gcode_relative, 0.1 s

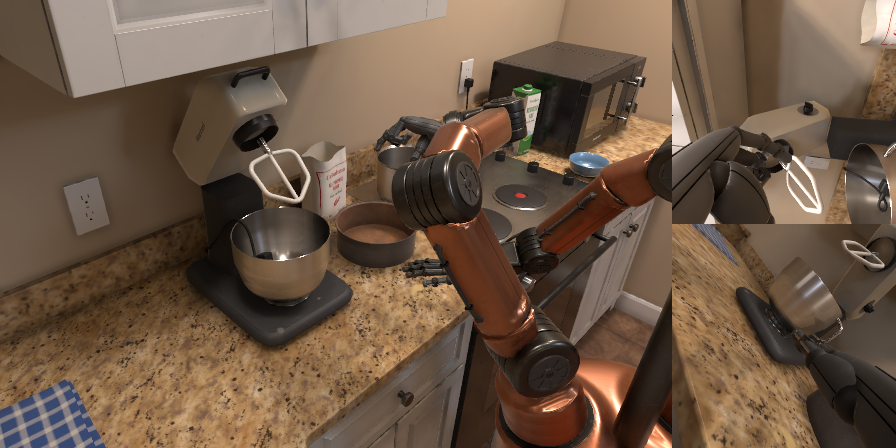R 277 269 966, 8 36 -93, 23 90 37, 25, tips 47 87 63, 22 120 81, 4 129 85, -15 122 81. L 335 386 1254, -20 69 -69, -60 -65 -47, 63, tips -25 18 85, 18 -70 105, 5 -45 57, -9 -36 47. Camera -582 467 1670, 85 2 -53, 2 -100 0

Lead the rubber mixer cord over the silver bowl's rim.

M2
